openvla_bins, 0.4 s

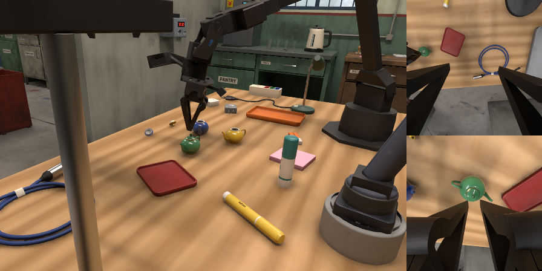R -31 -25 627, -23 92 31, -9 30 -95, 16. L -117 -139 369, -5 93 37, -61 27 -75, 66. Camera 276, 4 -93 -37

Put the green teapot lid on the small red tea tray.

129 137 130 128 127 128 62 128 128 128 128 128 128 255
